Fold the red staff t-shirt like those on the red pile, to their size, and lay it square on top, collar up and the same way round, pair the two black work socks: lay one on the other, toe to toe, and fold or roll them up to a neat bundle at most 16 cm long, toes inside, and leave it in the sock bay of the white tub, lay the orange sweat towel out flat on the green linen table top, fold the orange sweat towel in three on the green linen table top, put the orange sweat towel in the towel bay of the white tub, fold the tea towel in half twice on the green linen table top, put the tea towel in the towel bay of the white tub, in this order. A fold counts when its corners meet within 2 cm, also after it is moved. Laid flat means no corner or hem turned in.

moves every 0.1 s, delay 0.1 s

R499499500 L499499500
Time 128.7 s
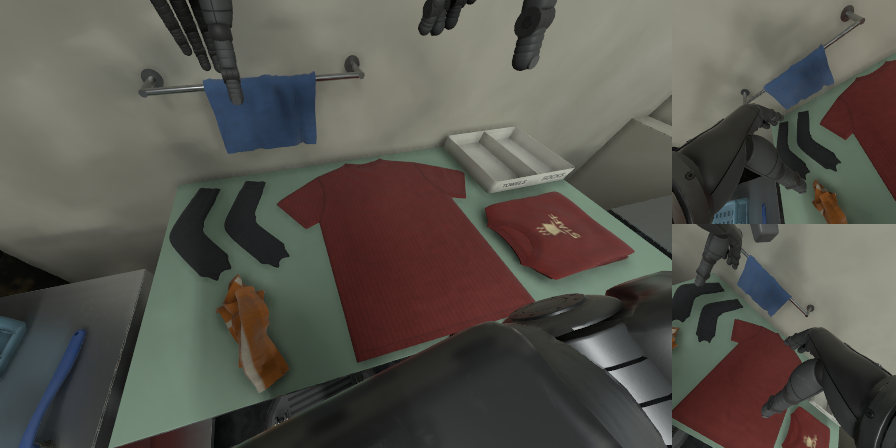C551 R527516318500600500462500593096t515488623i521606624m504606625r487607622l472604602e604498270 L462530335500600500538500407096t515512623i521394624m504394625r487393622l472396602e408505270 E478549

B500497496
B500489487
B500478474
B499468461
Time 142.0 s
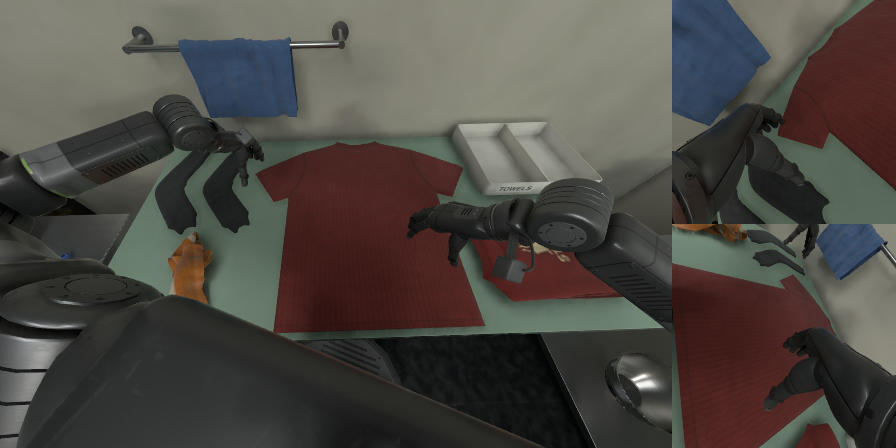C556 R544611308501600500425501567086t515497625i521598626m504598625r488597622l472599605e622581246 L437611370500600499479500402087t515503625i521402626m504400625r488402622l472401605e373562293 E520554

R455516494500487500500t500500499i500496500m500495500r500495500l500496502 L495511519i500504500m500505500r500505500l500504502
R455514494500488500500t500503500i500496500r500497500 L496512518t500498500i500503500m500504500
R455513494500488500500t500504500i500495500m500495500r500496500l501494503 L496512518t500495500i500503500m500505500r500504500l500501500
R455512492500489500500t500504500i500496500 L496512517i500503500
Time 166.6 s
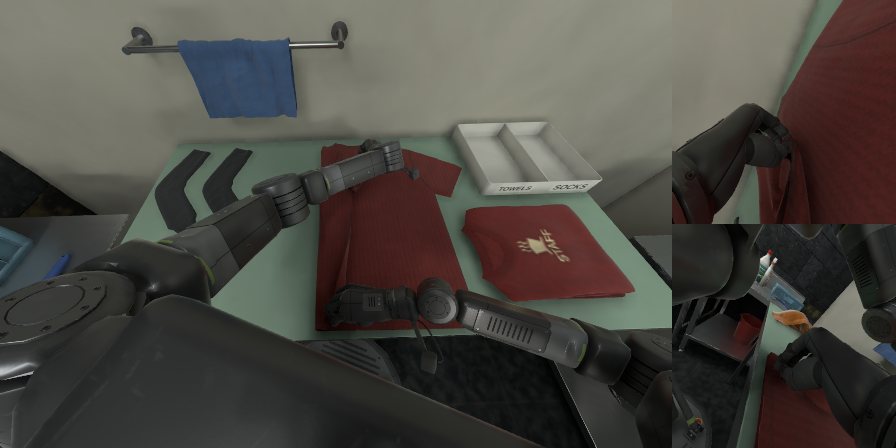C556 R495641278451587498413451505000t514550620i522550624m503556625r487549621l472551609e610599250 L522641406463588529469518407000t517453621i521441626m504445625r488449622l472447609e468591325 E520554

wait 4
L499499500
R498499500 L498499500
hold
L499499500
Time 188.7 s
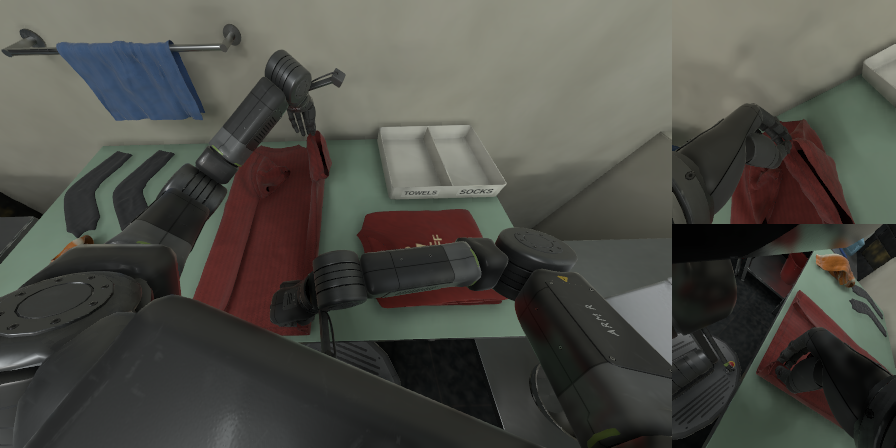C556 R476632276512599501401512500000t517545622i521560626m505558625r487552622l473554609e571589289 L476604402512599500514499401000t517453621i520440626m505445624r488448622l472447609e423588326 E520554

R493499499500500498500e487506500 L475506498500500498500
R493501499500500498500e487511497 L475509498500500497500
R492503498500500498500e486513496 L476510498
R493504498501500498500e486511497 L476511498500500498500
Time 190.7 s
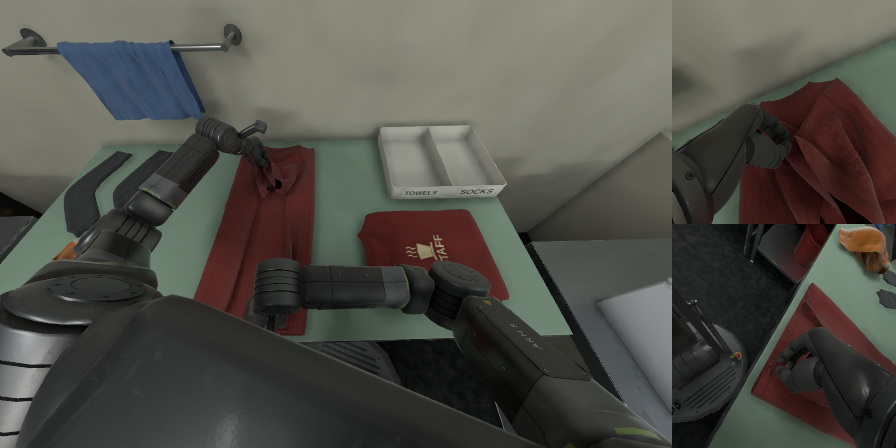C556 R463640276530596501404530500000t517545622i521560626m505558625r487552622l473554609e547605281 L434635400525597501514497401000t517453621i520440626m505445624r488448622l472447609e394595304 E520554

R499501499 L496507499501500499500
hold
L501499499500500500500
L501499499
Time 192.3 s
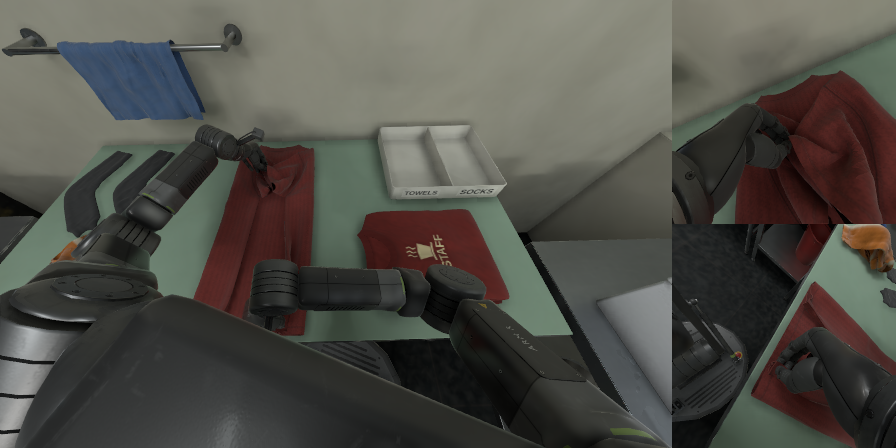C556 R463641276531595501405531500000t517545622i521560626m505558625r487552622l473554609e546606280 L432639400526597501514497401000t517453621i520440626m505445624r488448622l472447609e394596302 E520554

R495495499500500503500 L497498500500500501500
R492494499500500505500 L496498500
R491495499500500506500 L495499500500500502500
R490498499500500506500 L495498500
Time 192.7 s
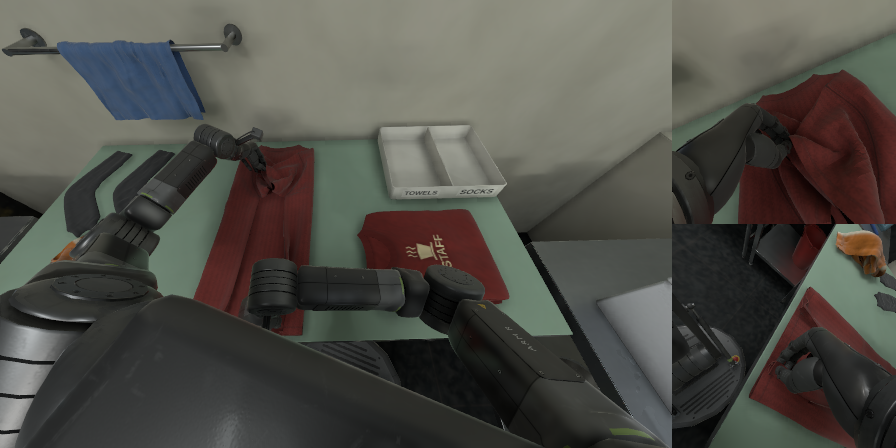C556 R460640275527596501404527500000t517545622i521560626m505558625r487552622l473554609e546606280 L431639400525597501514497401000t517453621i520440626m505445624r488448622l472447609e393596302 E520554

R490501499500500506500 L495498500
R491502499500500505500 L495498500500500501500
R493503499500500504500
R496502499500500503500 L498499499500500501500
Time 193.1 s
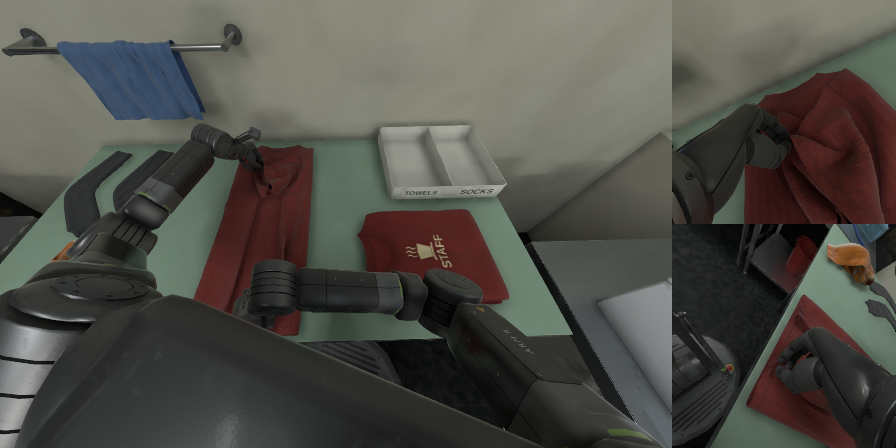C556 R456640275520598501402520500000t517545622i521560626m505558625r487552622l473554609e546608279 L429638401524597501514498401000t517453621i520440626m505445624r488448622l472447609e393595302 E520554

R498501499 L499499499500500501500
R500500499
hold
hold
hold
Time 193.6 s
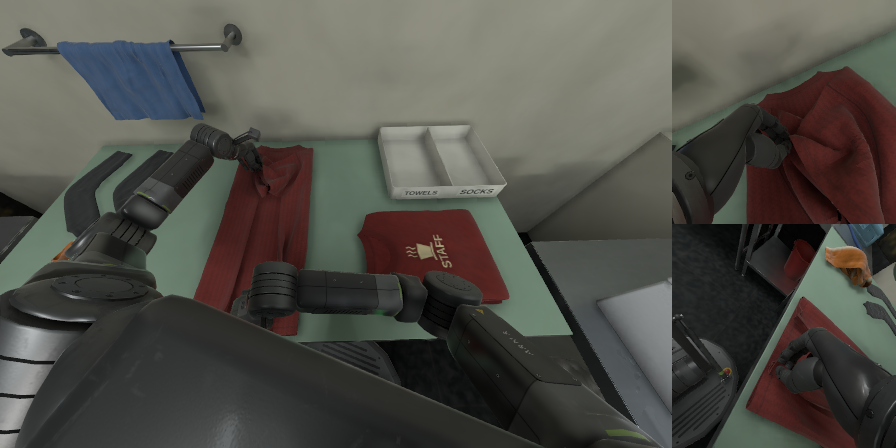C556 R455641275518598501402518500000t517545622i521560626m505558625r487552622l473554609e546609278 L428639400523597501514498401000t517453621i520440626m505445624r488448622l472447609e393595302 E520554

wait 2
R501499499500500501500
Rm500492496
R500499500500500501500t500514494i499484494m500494497r500501500l500501500 Lt501489495i500515494m500504498r500499500l500498500
R500499500500500502500t499500500i500493498m500499499r500505500l499505500 Lt499503501i501507498m500499500r500495500l500494500
R499499499500500503500t498490503i500499499m500501500r501507500l499508500 L500498500t498512504i501501500m499496501r500492500l500493500
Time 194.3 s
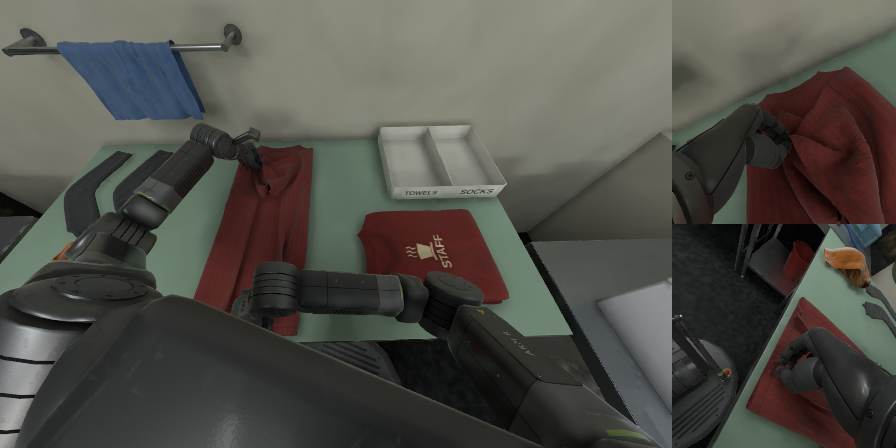C556 R455641275517599501401517500000t517545622i520560626m504558625r487553622l473554609e546609278 L428638400523597501514498401000t517453621i521440626m504444625r488447622l472446609e393595302 E520554

R499499499500500503500t498489503i501500499m500502500r501506500l500506500 Lt498514504l500494500
R498499499500500503500t498487502i500504500m500505500r500506500l500506500 L499498499t498515503i500495500m500494501r500494500l500494500
R497499500500500503500t500495500i500502500m500502500r500503500l500502500 L498498499t499505501i500498500m500498500r500498500l500497500
R496499499500500503500t500495500i500505500m500504500r500505500l500505500 L497498499t500505500i500495500m500495500r500495500l500495500
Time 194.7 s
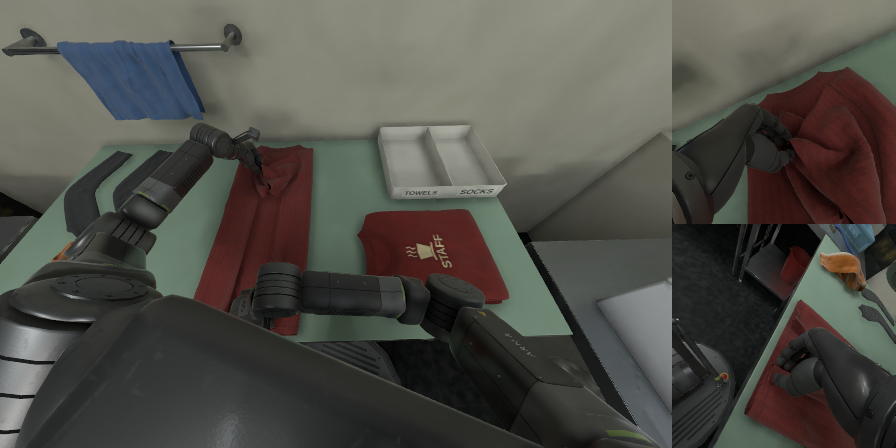C556 R454641275513599501401513500011t515534625i521560625m504560625r488560622l472562609e547610277 L428638401523597501514498401011t515467625i521441626m504440625r488440622l472438609e392595302 E520554

R494499500500500504500t500499500i500502500m500502500r500502500l500503500 L496498499500500501500t500500499i500499500m500499500r500499500l500498500
R489499500500500506500t500496500i500505500m500505500r500505500l501505500 L493497499500500503500t500505500i500494500m500495500r500495500l500494500
R483499500500500508500t500498500i500502500m500502500r500502500l500502500 L489495499500500504500t500501500i500498500m500499500r500499500l500499500
R477498500500500509500t500495500i500505500m500505500r500505500l500505500 L486494499500500504500t500506500i500494500m500494500r500494500l500494500
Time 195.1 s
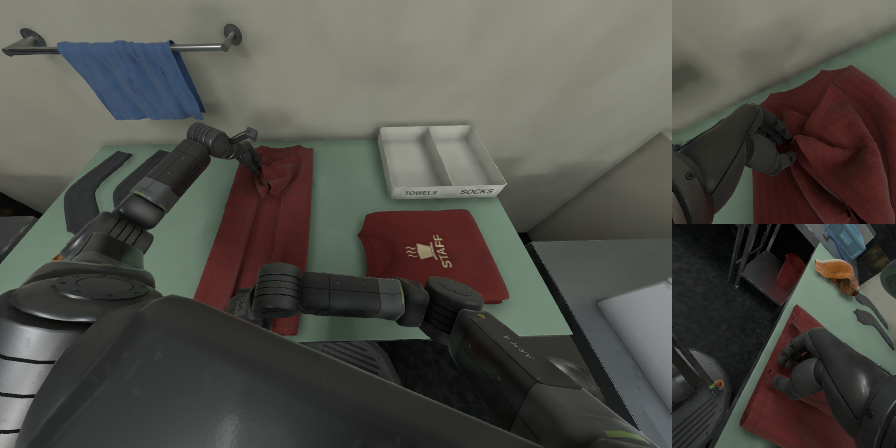C556 R450641275507600500400507499021t515529624i521565625m504565625r488565622l472567609e547611276 L425638400521598501514498401021t515471625i521435626m504435625r487435622l472432609e392594302 E520554

R476498501500500509500t500498500i500502500m500502500r500502500l500502500 L485493499500500504500t500501500i500499500m500498500r500498500l501499500
R481498502500501508500t500495500i500505500m500505500r500505500l500505500 L488492499500500504500t500506500i500494500m500494500r500494500l501494500
R488498502500503506500t500498500i500502500m500502500r500502500l500502500 L492490499500501504500t500501500i500499500m500499500r500499500l500499500
R496497504500506504500t500496500i500504500m500503500r500504500l500504500e499499500 L498489498500503504500t501505500i500495500m500496500r500496500l500495500
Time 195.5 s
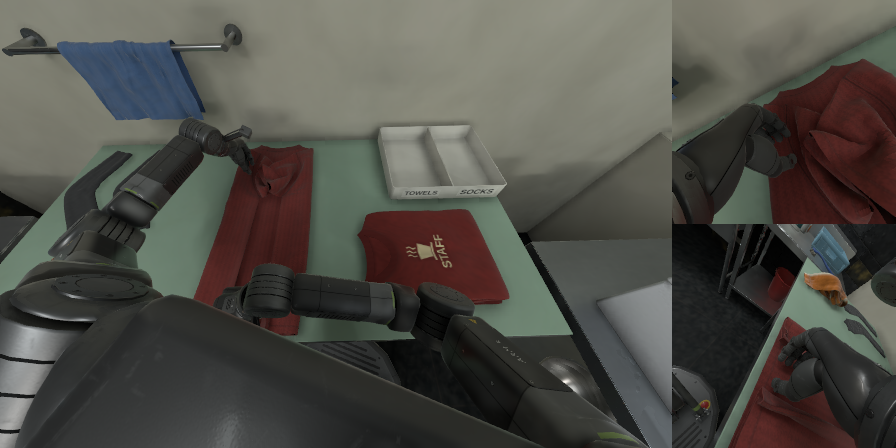C556 R441641276496600500400496500030t514525624i521569625m504569625r488570622l472572609e543612274 L420635400516599501514499401030t514476625i521430626m504430625r487430622l473428610e390592301 E520554

R501496505500509501500i500502500r500502500l500502500e500497502 L501488496500505504500t501501500i500499500m500499500r500499500l500499500
R504494507499510500500i500502500m500502500r500502500l500502500 L505486493500506504500t500504500i500497500m500496500r500496500l500497500
R504493507499510499500t501498500i500502500m500502500r500502500l500502500 L507484490500507503500t500502500m500499500r500498500
R506491509500511499500 L509482487500507503500t500503500i500497500m500497500r500497500l500497500
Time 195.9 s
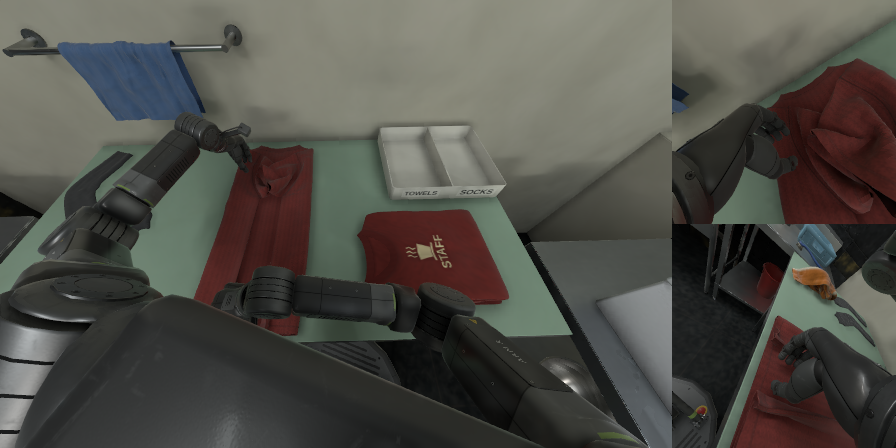C556 R441640278494600500401494510035t514522624i521572625m504572625r488572622l472574609e543613274 L419632399511599500509499400035t515478625i521428626m504428626r487428622l473426610e388589301 E520554

R507490510500511499500t500498500m500502500 L510480485501507503500m500499500r500499500
R510489512500511499500t500499500i500501500 L513478482501507503500t500502500m500498500r500498500l500498500
R512487514500510499500t500499500i500501500r500501500l500501500 L516477479500507503500i499499500
R515485515500510499500t500499500 L519475477500507503500t500502500i499498500m500498500r500498500l500498500
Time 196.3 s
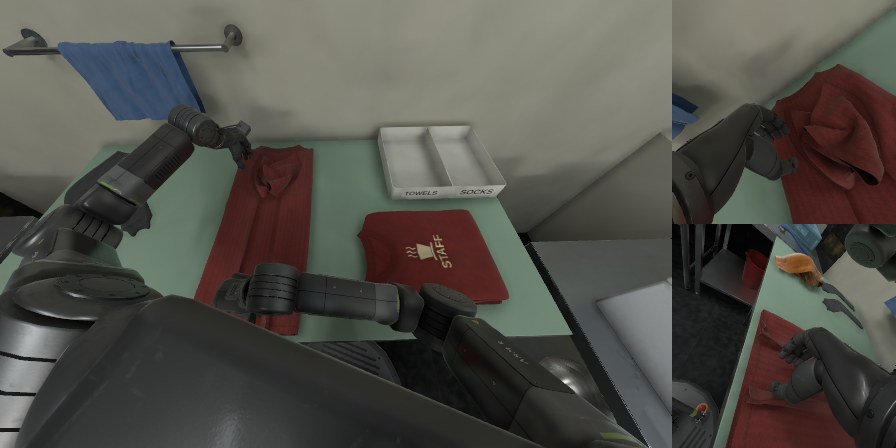C556 R444636282496600500403496526039t515520624i521574625m504574625r488574622l472576609e544613274 L424624393506600500498500400041t515481624i521425626m504425626r487425622l472422610e384586299 E520554

R517484517500510499500t500498500i500501500m500501500r500502500l500502500e508490512 L521474476500507504500
R520484518500511499500e514480520 L522474476500506504500t500502500m500498500
R522483519500511498500i500501500m500502500e519471527 L523476478500505503500r500499500
R526482520500510498500t500499500i500501500m500501500e523466527 L518481483500504502500
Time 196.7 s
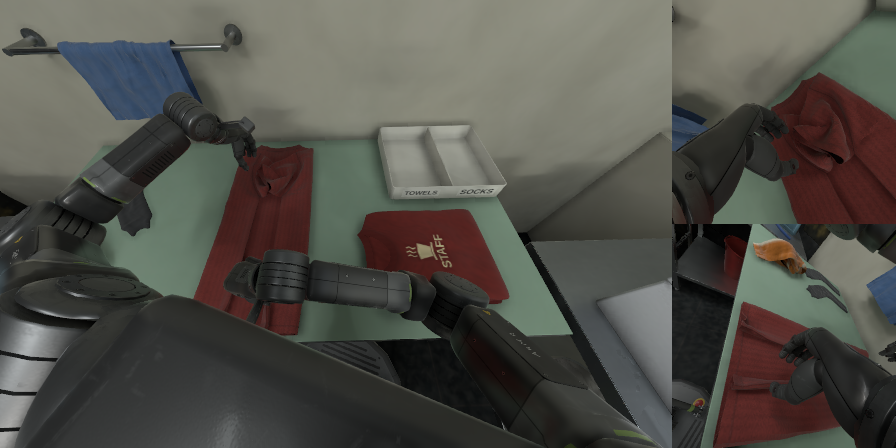C556 R449631288497600501407497537041t515519624i521575625m504575625r487576622l472578609e548609278 L430615385502600500491500400044t515483624i521424626m504423626r487423622l472421610e381581298 E520554

R529481521499510499500t500499500i500502500m500501500r500501499l500501500e526463526 L513487489500503501500
R532479523499510499500t500499500i500501500e531459524 L506493494
R535478524499511499500t500499500i500501500m500501500r500501500l500502500e533458520
R537478523500510499500t500499500e534456516 L501499499
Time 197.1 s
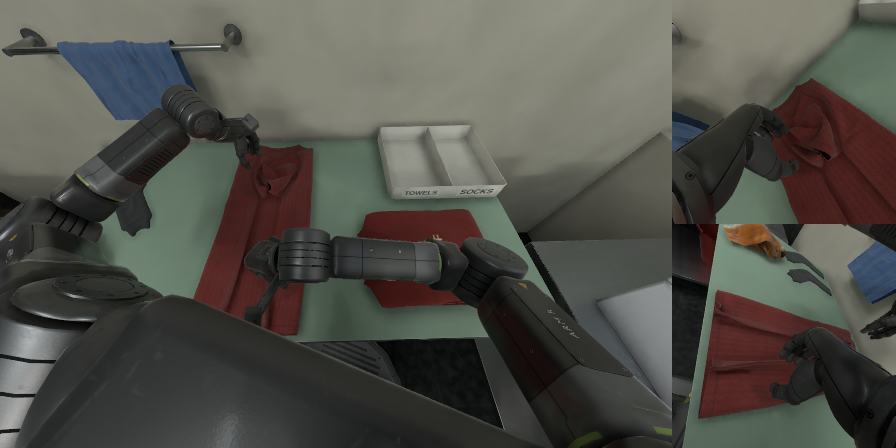C556 R461622297499600500414499551044t515518624i521576625m504576625r487577621l472579609e558595288 L435610379500600501487501401045t515483624i521423626m504423626r487423622l472421610e381579298 E520554

R536480521500509499500e532464510
R529484516500506499500
R520490510499504499500
R510495504500502500500
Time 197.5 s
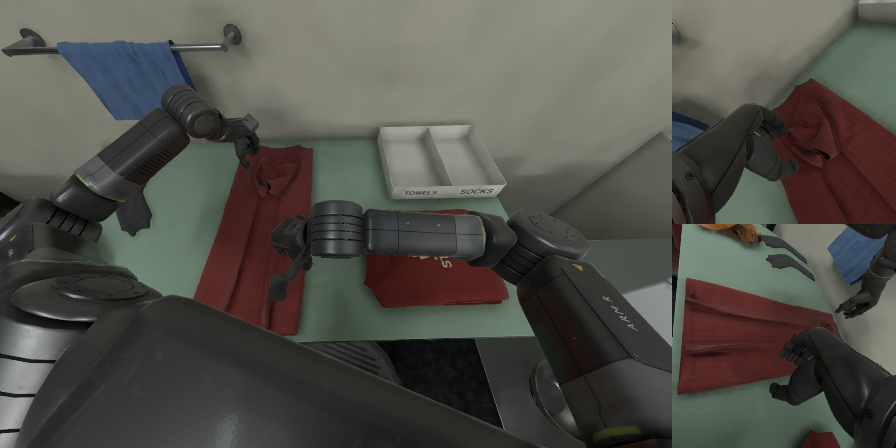C556 R474616305500600500420500560045t515517624i521577625m504577625r487577622l472580609e571582292 L435610379500600500487500401045t515483624i521423626m504423626r487423622l472421610e380579298 E520554

R504497501500501500500
hold
hold
hold
B501502502
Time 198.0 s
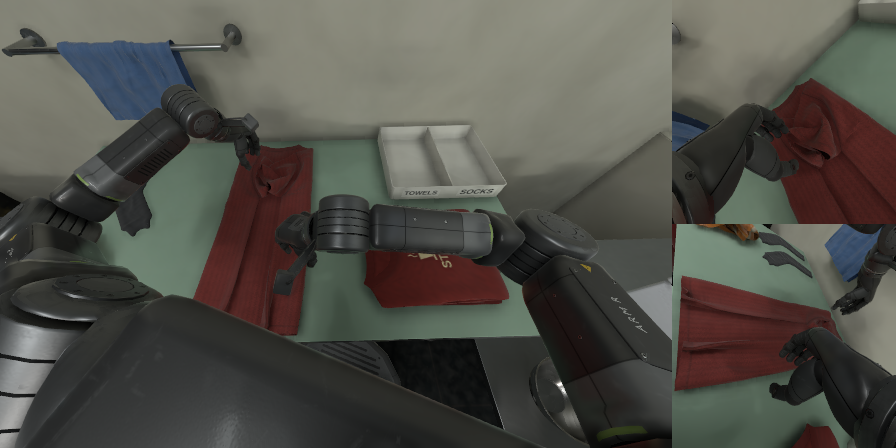C556 R475615306500600500421500561045t515517624i521577625m504577626r487577622l472580609e573581292 L435610379500600500487500401045t515483624i521423626m504423626r487423622l472421610e380579298 E520554

B502510508
B504520518
B506531527
B508540535
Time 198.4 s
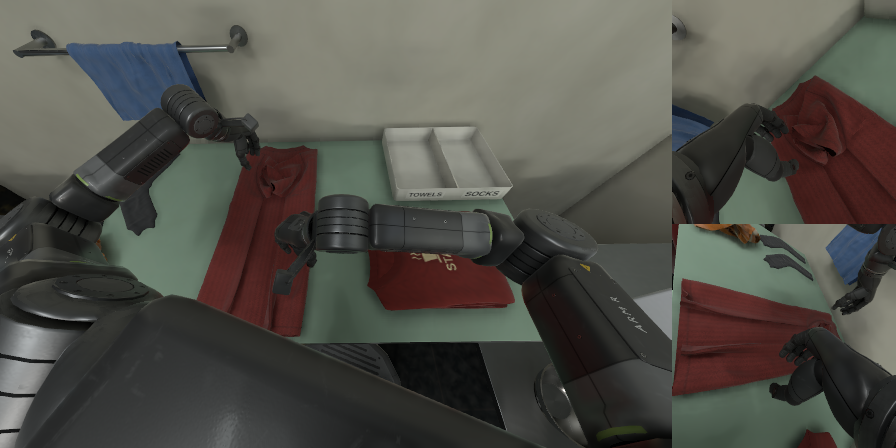C556 R474615306500600500421500561045t515517624i521577625m504577626r487577622l472580609e571581293 L434609380500600501487501401045t515483624i521423626m504423626r487423622l472421610e378579299 E520554

B509548541
B509552546
B510555549
R501499498 B510556550
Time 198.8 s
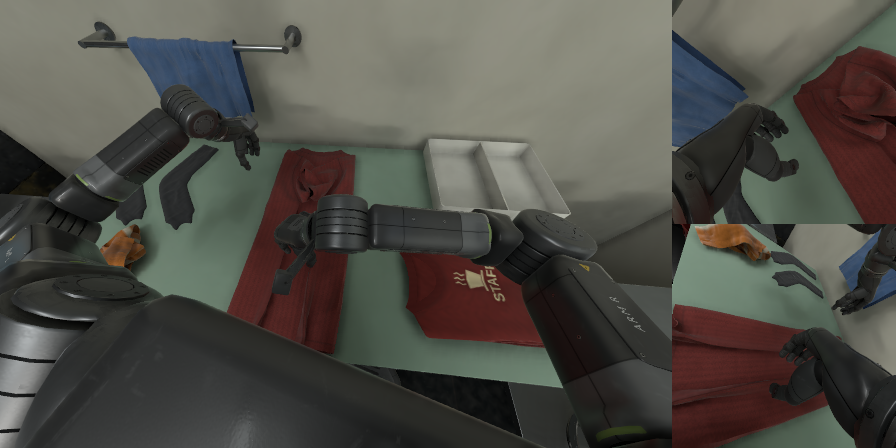C556 R475615306500600500421500561045t515517624i521577625m504577626r487577622l472580609e572581291 L435610379500600500487500401045t515483624i521423626m504423626r487423622l472421610e380579297 E520554

B509554547
B509551545
B508545540
B507537533
